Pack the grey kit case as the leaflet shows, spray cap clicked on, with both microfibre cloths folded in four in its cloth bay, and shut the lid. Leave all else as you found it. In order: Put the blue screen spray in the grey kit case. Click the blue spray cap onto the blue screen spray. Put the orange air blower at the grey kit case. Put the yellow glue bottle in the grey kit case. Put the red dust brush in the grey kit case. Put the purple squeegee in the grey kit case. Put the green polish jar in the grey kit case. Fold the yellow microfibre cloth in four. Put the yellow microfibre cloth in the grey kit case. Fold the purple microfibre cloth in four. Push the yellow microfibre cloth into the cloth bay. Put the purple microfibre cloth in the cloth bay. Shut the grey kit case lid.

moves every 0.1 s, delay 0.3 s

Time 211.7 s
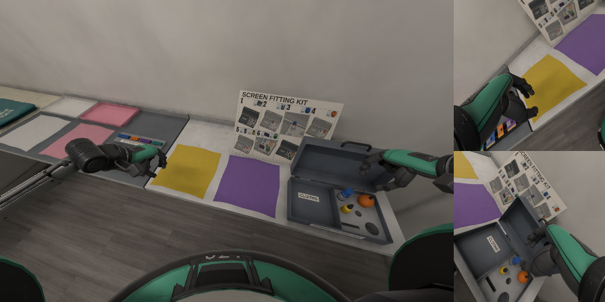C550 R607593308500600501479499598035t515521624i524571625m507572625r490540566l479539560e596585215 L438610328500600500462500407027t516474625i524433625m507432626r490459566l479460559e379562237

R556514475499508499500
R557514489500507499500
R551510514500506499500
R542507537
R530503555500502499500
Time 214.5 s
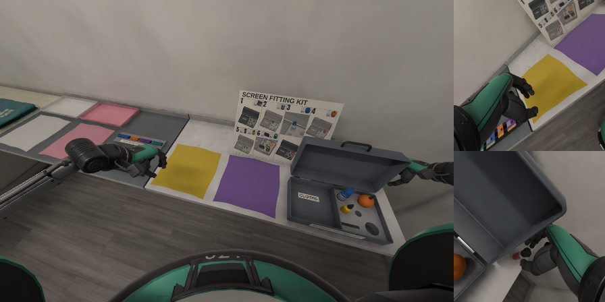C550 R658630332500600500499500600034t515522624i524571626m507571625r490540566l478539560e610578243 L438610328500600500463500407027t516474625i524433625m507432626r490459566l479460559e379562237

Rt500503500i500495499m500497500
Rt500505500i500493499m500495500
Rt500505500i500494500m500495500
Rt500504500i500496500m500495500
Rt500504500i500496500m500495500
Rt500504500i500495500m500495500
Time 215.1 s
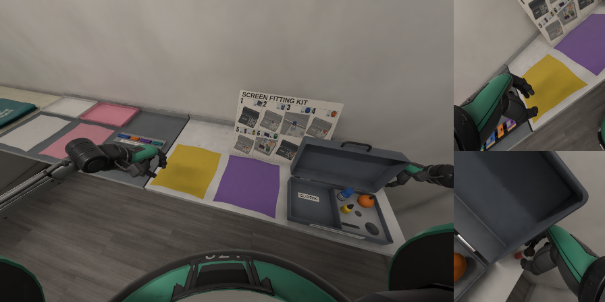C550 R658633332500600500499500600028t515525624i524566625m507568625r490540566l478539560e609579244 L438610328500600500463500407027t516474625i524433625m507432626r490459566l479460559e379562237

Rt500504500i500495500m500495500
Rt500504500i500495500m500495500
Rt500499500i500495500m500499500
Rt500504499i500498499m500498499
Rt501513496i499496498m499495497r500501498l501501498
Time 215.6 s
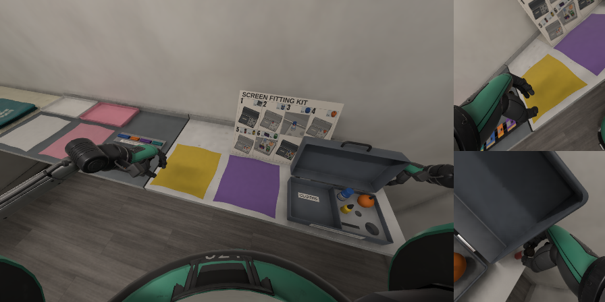C550 R658633332500600500499500600014t515531624i524559625m507561626r490540566l478539560e609579244 L438610328500600500463500407027t516474625i524433625m507432626r490459566l479460559e379562237

Rt501516495i499496498m499493497r500500497
Ri499495498r500500497l501500497
Ri498494498m500493497r500500497l500500497
Rm500492497r500500497
Ri499493498r500500497l500500498
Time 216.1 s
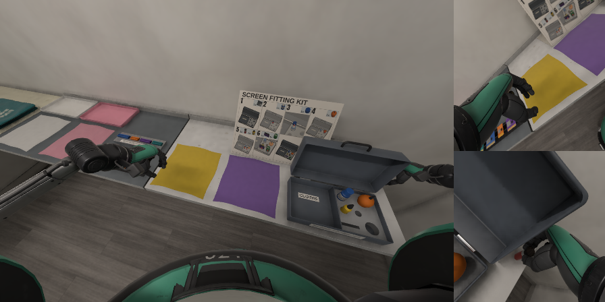C550 R658633332500600500499500600010t516533624i524557625m506559625r490541564l479540558e609579244 L438610328500600500463500407027t516474625i524433625m507432626r490459566l479460559e379562237

Rr500500497l501501498
hold
R499494497r500501497l500501498
R499482494
R496469485
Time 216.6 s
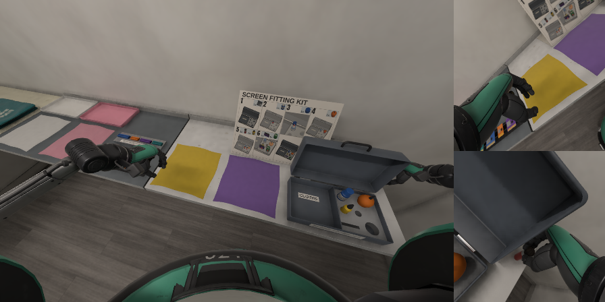C550 R658633332500600500499500600010t516533624i524557625m506559625r490540560l479540554e609579244 L438610328500600500463500407027t516474625i524433625m507432626r490459566l479460559e379562237

R493460474t500514495m500492496r500501499l500501499
R489465461t501516495i498493497m500491496
R487476450t501518494i498492496m499490495r499501499l500501499
R482489444r499501499
R477496444i498492497
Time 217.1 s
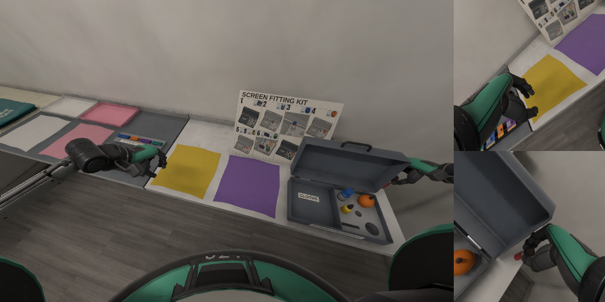C550 R657622326500600500499500600010t516533624i524556625m506559626r490541557l478541552e610579236 L438610328500600500462500407027t516474625i524433625m507432626r490459566l479460559e379562237

R466500456499499501500r500501500
R453501475499498501500
R445503494
R443507506500498501500
R452513510
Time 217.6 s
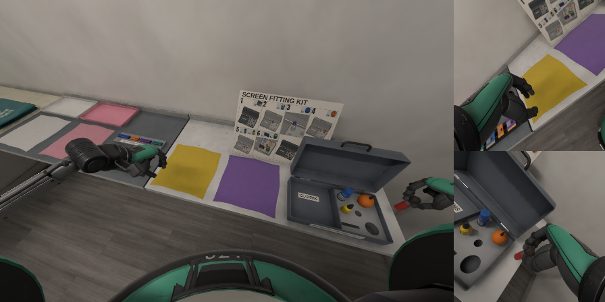C550 R647615302501600500499500600009t516533624i524556625m506558625r490543556l478542551e598583214 L438610328500600500463500407027t516474625i524433625m507432626r490459566l479460559e379562237

R467518508
R482516504
R493509502
hold
hold
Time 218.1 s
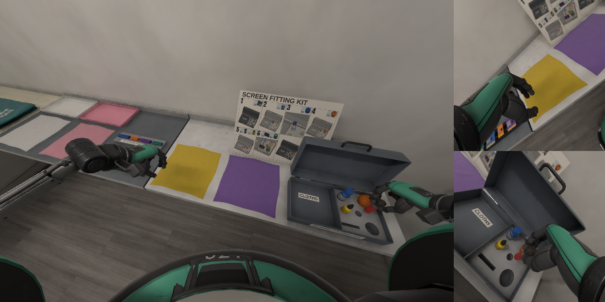C550 R623620302500600500497500600009t516533624i524556625m506558625r490543556l478542551e586587206 L438610328500600500463500407027t516474625i524433625m507432626r490459566l479460559e380562237

hold
R500501499
R500503497502499499500
R499504496503499499500
R499504496503500498500
R499505496503501498500
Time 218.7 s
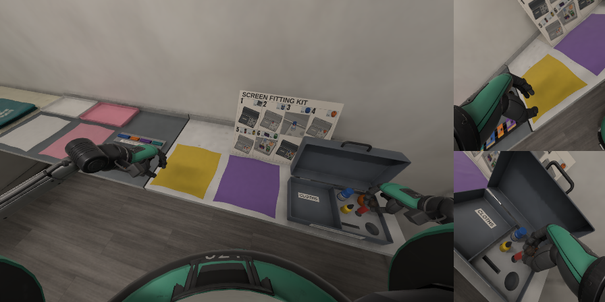C550 R621622302500600500496500600009t516533624i524556625m506558625r490543556l478542551e585587206 L438610328500600500463500407027t516474625i524433625m507432626r490459566l479460559e379562237

R499505497
R500505498
R500505500
R500506500t500518494
R500506500
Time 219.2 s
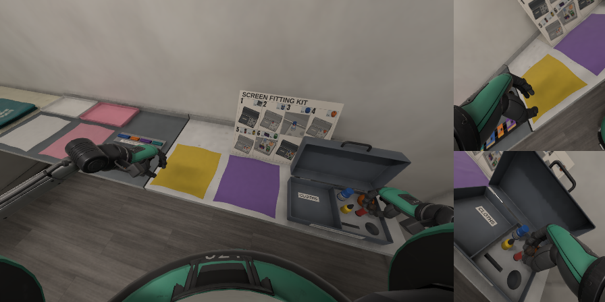C550 R620625301503600505497495600009t516533624i524556625m506558625r490543556l478542551e581587203 L438610328500600500463500407027t516474625i524433625m507432626r490459566l479460559e379562237

R500506500
R500505500
R500505500
R500505500
R500505500
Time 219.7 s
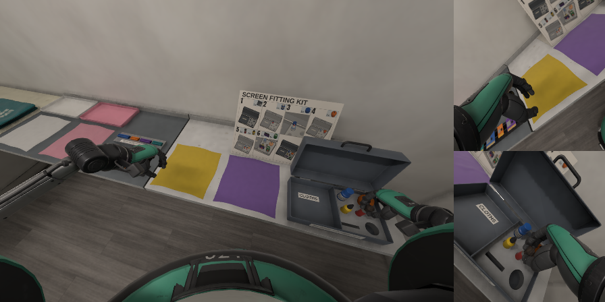C550 R620628301502600505496495600009t515533624i524556625m506559625r490543556l478542551e580588203 L438610328500600500463500407027t516474625i524433625m507432626r490459566l479460559e379562237

R500505500
R500506500
R500505500
hold
R500500500
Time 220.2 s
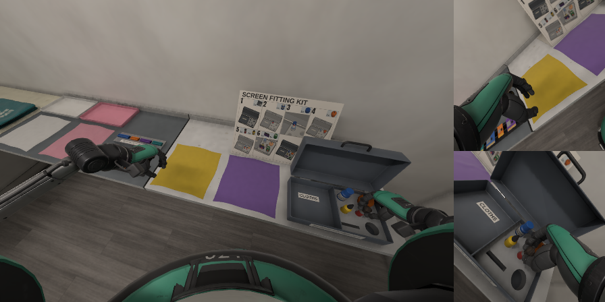C550 R620631301502600505497495600009t515533624i524556625m506559625r490543556l478542551e579588204 L438610328500600500463500407027t516474625i524433625m507432626r490459566l479460559e379562237

hold
R500500500
hold
hold
hold
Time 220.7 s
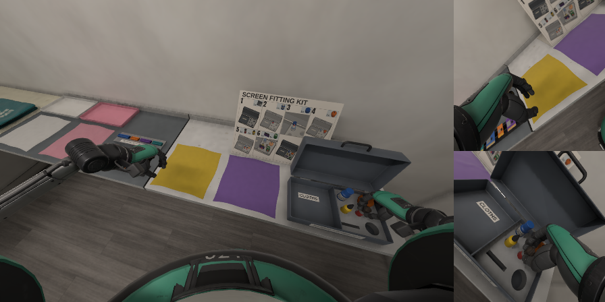C550 R621631301503600505497495600009t515533624i524556625m506559625r490543556l478542551e579588204 L438610328500600500463500407027t516474625i524433625m507432626r490459566l479460559e379562237

Rt500509498i499496499m500495498
Rt500501500i500499500m500499500
Rt500499500i500501500m500501500
Rt500499500i500502500m500502500
Rt500498500i500502500m500502500
Rt500498500i500503500m500503500
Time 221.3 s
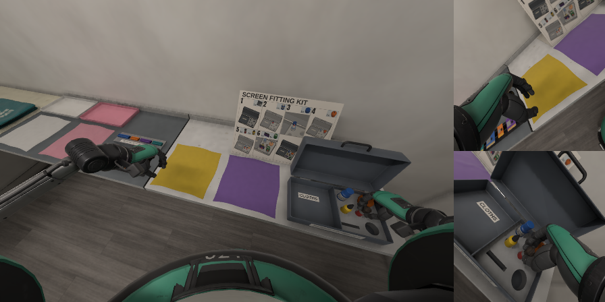C550 R620631301502600505497495600011t515532624i524557625m506559626r490543556l478542551e579588204 L438610328500600500462500407027t516474625i524433625m507432626r490459566l479460559e379562237

Rt500497500i500503500m500503500
Rt500499500i500504500m500503500r500499502l500499501
Ri500504500r500497503l500498503
Rr500498506l501498506
R500493500r500500505l500499504
R500482500m501500500r500500503l500500502
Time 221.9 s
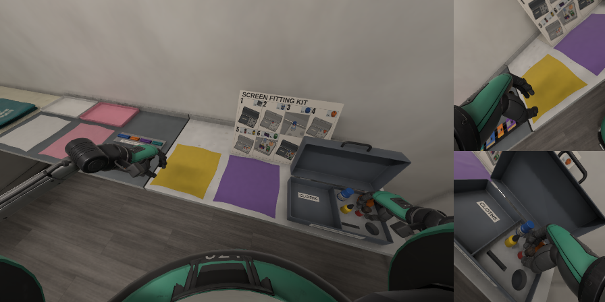C550 R620631301502600505497495600019t515528624i524561625m506564626r490543557l478542551e579588204 L438610328500600500463500407027t516474625i524433625m507432626r490459566l479460559e379562237

R507470501r500500502l500500502
R519462503500499501500r500500502
R534467505499498505500r500500502
R549482507498498510500r500500502l501500501
R558495508497497513500
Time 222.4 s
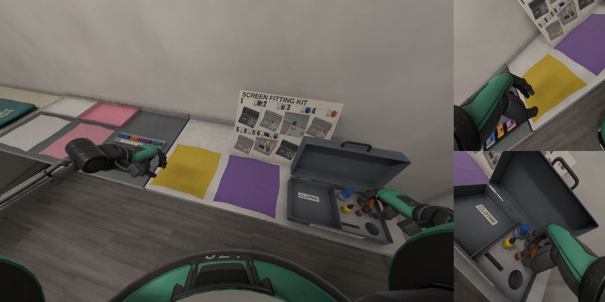C550 R621625301503600505497495600021t515529624i524564625m506565626r490541563l478540557e581587203 L438610328500600500462500407027t516474625i524433625m507432626r490459566l479460559e379562237

R562500508496497514500
R558505508497497513500l500499501
R553514507498497511500
R540522505498498507500
R526524502
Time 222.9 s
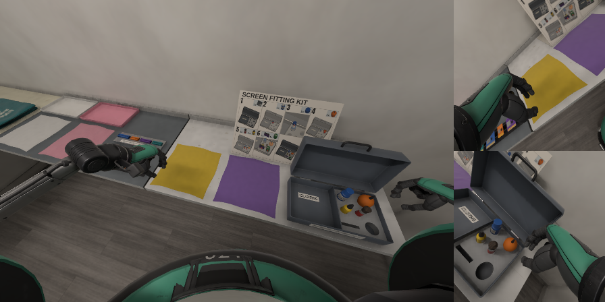C550 R644616304485599501492498600021t515529624i524564625m507565626r490541566l479540559e602581218 L438610328500600500462500407027t516474625i524433625m507432626r490459566l479460559e379562237

R512520500
R504512499
hold
R499501500
hold
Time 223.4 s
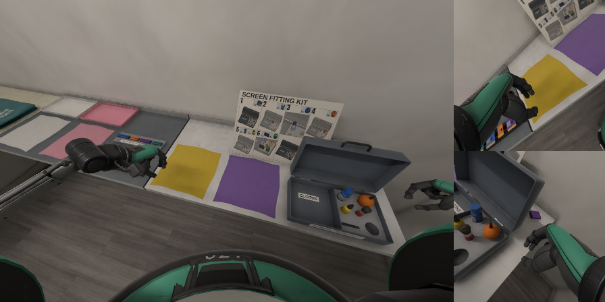C550 R662625306474596498490499599021t515529624i524564625m507565626r490541566l478539560e613574235 L438610328500600500463500407027t516474625i524433625m507432626r490459566l479460559e379562237

B500499501
B497495508
B491486520
R501500499500500501500 B485477533
B482471540
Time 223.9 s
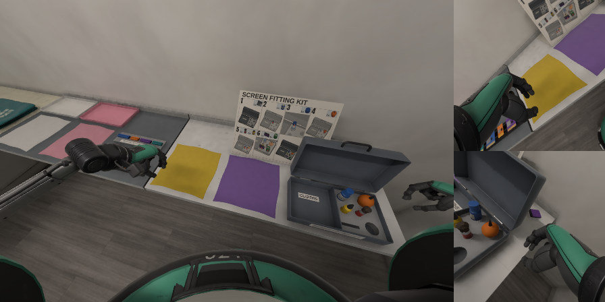C550 R662626306475597498490500599021t515529624i524564625m507565626r490541566l478539560e613574235 L438610328500600500463500407027t516474625i524433625m507432626r490459566l479460559e379562237

R504502498 B482470542
B484473538
B488480529
B494490515
hold
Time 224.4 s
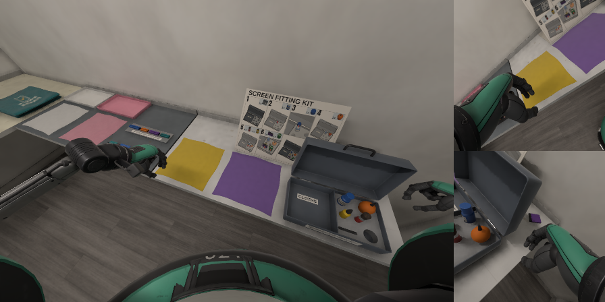C550 R662626307474597498490499599021t515529624i524564625m507565626r490541566l478539560e613574236 L438610328500600500462500407027t516474625i524433625m507432626r490459566l479460559e379562238

B499499501
B498498503
B498497504
B498497505
B497496505
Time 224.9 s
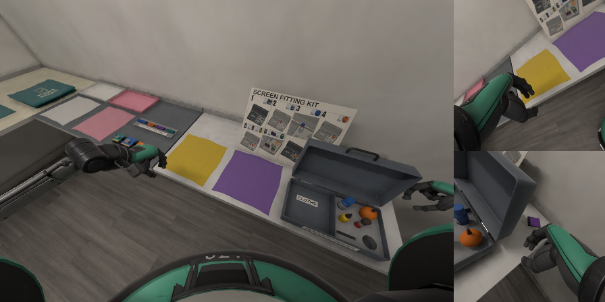C550 R662626306474597498490500599021t515529624i524564625m507565626r490541566l478539560e614574235 L438610328500600500463500407027t516474625i524433625m507432626r490459566l479460559e380562236

B497495507
B496494508
B496494510
B495493510
B495492511
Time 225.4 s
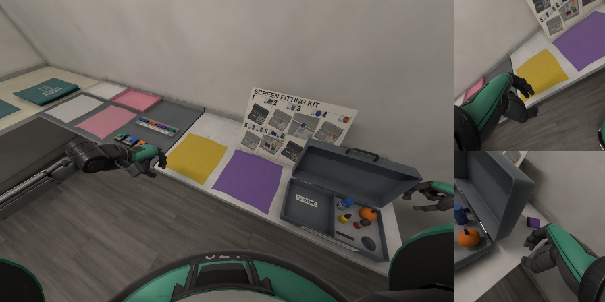C550 R662626306474597498490500599021t515529624i524564625m507565626r490541566l478539560e614574235 L438610328500600500463500407027t516474625i524433625m507432626r490459566l479460559e379562237

B495492511
B495492512
B494491513
B494490514
B494490514
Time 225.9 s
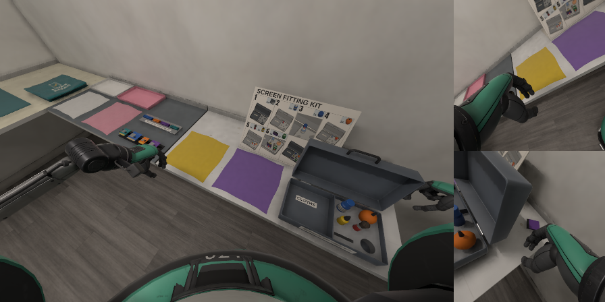C550 R662626307474597498490500599021t515529624i524564625m507565626r490541566l478539560e613574235 L438610328500600500463500407027t516474625i524433625m507432626r490459566l479460559e379562237

B494491514
B493491514
B494490514
B494490514
B494491514
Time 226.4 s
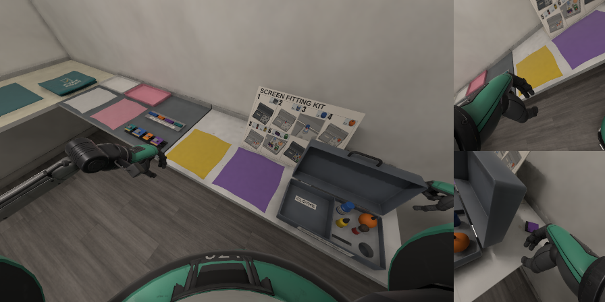C550 R662626307474597498490500599021t515529624i524564625m507565626r490541566l478539560e613574235 L438610328500600500463500407027t516474625i524433625m507432626r490459566l479460559e379562237

B494491513
B494491513
B494491512
B494492512
B495492511
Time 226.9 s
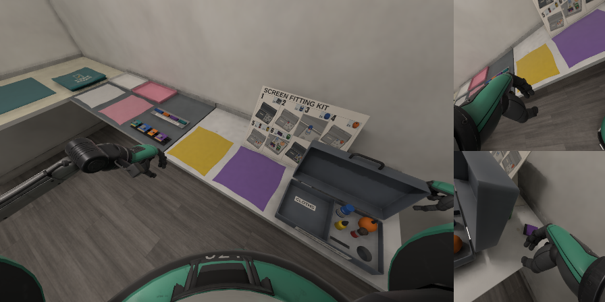C550 R662626307474597498490500599021t515529624i524564625m507565626r490541566l478539560e613574235 L438610328500600500462500407027t516474625i524433625m507432626r490459566l479460559e379562237

B496493510
B496493509
B496494509
B496495508
B497496506
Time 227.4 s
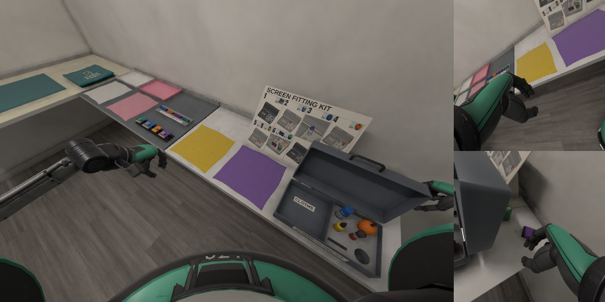C550 R662626307474597498490500599021t515529624i524564625m507565626r490541566l478539560e613574235 L438610328500600500463500407027t516474625i524433625m507432626r490459566l479460559e379562237

B498496505
B499497504
B499498503
hold
hold
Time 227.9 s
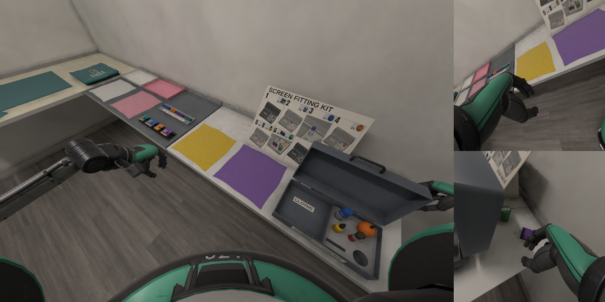C550 R662626307474597498490500599021t515529624i524564625m507565626r490541566l478539560e614574235 L438610328500600500463500407027t516474625i524433625m507432626r490459566l479460559e379562237

hold
hold
hold
hold
hold
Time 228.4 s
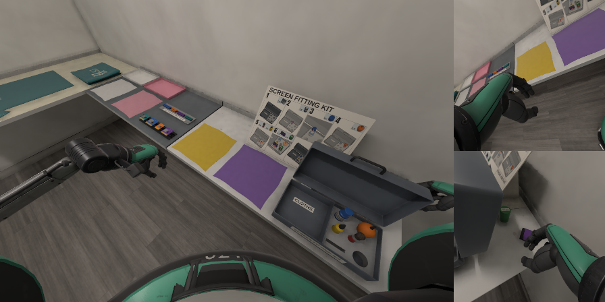C550 R662626307474597498490500599021t515529624i524564625m507565626r490541566l478539560e614574235 L438610328500600500463500407027t516474625i524433625m507432626r490459566l479460559e379562237

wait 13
Ri500502500
Rt500493501i499510502m499494495
Rt500479502i498524503m498482480
Rt500468500i495531500m499479463
Rt500469498i495529496m502488460
Rt500479497i494517496m501498473
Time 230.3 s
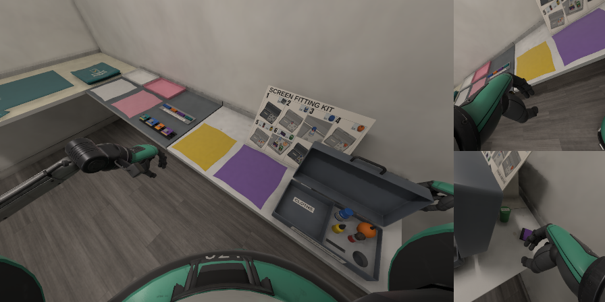C550 R662626307474597498490500599023t515527625i524568626m506563624r490541566l478539560e614574235 L438610328500600500463500407027t516474625i524433625m507432626r490459566l479460559e379562237

Rm500500488
Rm500500496
Ri499500500m500500498
R499499504500499500500t500504501i499496501
R498498515500498499500t500510501i499491501
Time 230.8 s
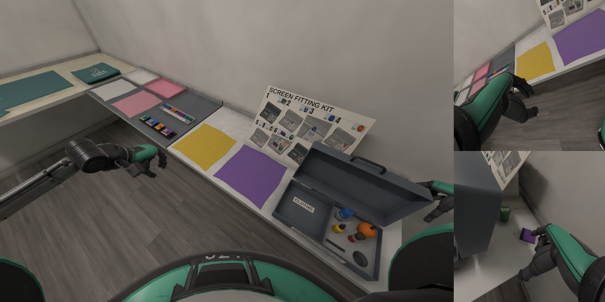C550 R662626307474597498490500599071t515489623i516606624m506544576r490541566l478539560e614574235 L438610328500600500463500407027t516474625i524433625m507432626r490459566l479460559e379562237

R497497526500496498500t500515501i500489501
R496497532500495498500t500513500i500487500
R496497534500494498500t500504501i500495501
R496496535501494498500t500501500i500498500
R496496534501495498500t500504500i500498500
